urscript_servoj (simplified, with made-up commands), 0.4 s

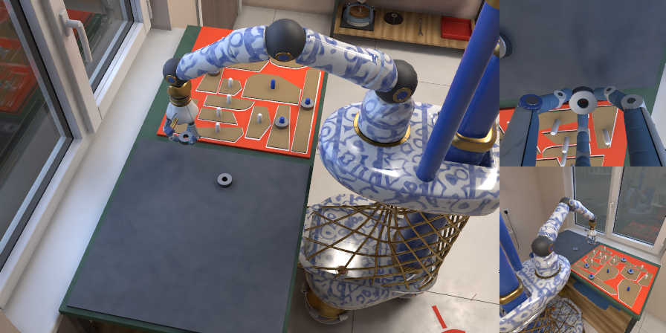R joints -22 56 -25 75 26 54 28, 623 76 72, 0 1 -100, 81 -59 -1, 37, tips 0 -26 146, 24 13 146, -23 13 146. Torso joints 519. Base. Camera 233 1060 1233, 12 -61 -78, -98 -20 0
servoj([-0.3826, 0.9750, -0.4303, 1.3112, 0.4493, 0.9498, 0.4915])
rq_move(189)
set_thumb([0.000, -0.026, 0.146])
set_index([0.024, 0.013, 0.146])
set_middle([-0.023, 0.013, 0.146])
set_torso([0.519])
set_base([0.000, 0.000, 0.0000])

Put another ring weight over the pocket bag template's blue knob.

servoj([-0.2598, 0.8015, -0.4224, 1.6477, 0.4376, 0.7923, 0.2724])
rq_move(215)
set_thumb([0.000, -0.012, 0.140])
set_index([0.003, 0.002, 0.136])
set_middle([-0.003, 0.002, 0.136])
